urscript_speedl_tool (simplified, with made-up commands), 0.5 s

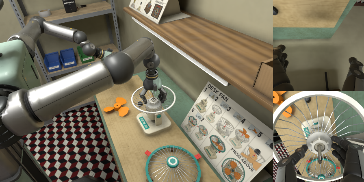R 24 654 763, -1 100 1, 98 1 21, 67, tips 0 -40 145, 23 43 146, 0 44 146, -23 46 145. L -160 595 1092, 67 64 38, -40 -13 91, 126, tips 0 92 134, 23 -91 135, 0 -90 136, -23 -90 136. Base. Camera 850, -6 61 79, 100 10 0

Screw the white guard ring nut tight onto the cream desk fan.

right: speedl(in_tool([-0.003, 0.001, -0.002, -0.01, -0.01, -1.05]), a=5)
right: rq_move(125)
right: set_thumb([0.000, 0.000, 0.000])
right: set_index([0.000, -0.005, 0.000])
right: set_middle([0.000, -0.009, 0.000])
right: set_ring([0.000, -0.012, 0.003])
left: speedl(in_tool([0.000, 0.000, 0.000, 0.00, 0.00, 0.00]), a=5)
left: rq_move(0)
left: set_thumb([0.000, 0.000, 0.000])
left: set_index([0.000, 0.000, 0.000])
left: set_middle([0.000, 0.000, 0.000])
left: set_ring([0.000, 0.000, 0.000])
set_base([0.000, 0.000, 0.000])
